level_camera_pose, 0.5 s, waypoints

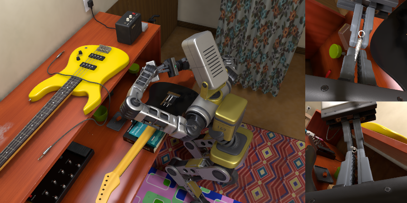R 9 1145 1320, -76 -29 -59, -25 -70 67, 7. L -15 1137 1302, 13 66 74, 25 70 -66, 7. Base. Camera 1368, -2 73 68, 100 3 0
R502786580424471441475430567007 L496784575513566574525570434007 B500500500

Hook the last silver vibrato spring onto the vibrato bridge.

R502786580424471441475430567060 L496784575513566574526570434000
